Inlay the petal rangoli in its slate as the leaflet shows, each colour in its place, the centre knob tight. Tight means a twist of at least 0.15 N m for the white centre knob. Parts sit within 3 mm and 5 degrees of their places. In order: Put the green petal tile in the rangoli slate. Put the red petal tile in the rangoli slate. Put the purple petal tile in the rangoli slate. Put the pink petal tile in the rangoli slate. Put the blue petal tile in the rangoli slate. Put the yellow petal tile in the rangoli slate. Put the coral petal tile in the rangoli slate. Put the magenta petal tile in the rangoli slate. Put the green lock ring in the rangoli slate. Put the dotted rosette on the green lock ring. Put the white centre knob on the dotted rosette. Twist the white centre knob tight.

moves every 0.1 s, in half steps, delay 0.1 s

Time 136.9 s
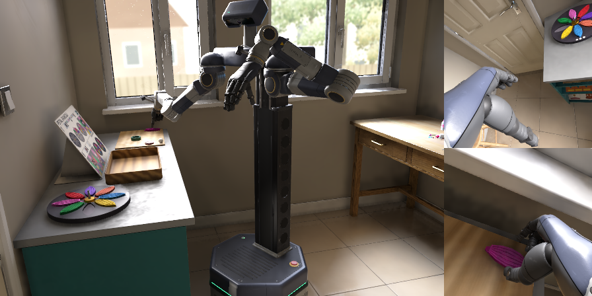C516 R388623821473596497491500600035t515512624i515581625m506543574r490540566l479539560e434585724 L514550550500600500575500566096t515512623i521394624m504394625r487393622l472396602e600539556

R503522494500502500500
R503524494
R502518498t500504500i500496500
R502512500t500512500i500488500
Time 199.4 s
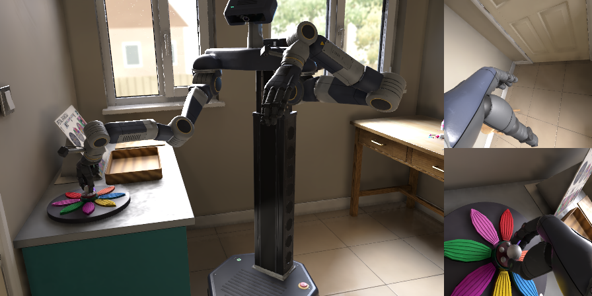C516 R379618549501600500424501565026t514526624i524567625m506568625r490543556l478542551e463581577 L535550496500600500562500578096t515512623i521394624m504394625r487393622l472396602e619539518

R500498502500400502500t501497500r500499503l500499503
R498498502500400500500m501502500r500498506l501498505
R499500504500400500500r500499504l501500503
R499500504498398502500l500500503
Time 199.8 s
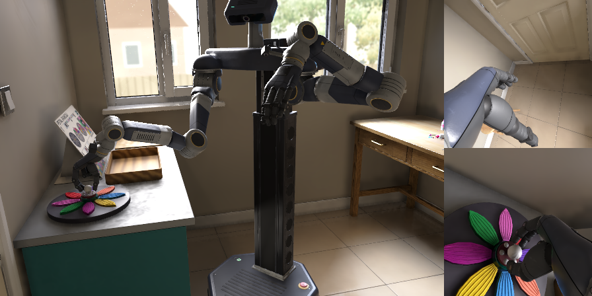C516 R379618549501600501400501495032t515523624i524571625m506571625r490540562l478540556e470593584 L536550496500600500562500578096t515512623i521394624m504394625r487393622l472396602e619539518

R499500504498398500500r500500502l500500502
R500500502500398500500r500500502
R500500502500398500500r500500502l501500501e449492511
R500500502498398500500r500500502l501500501
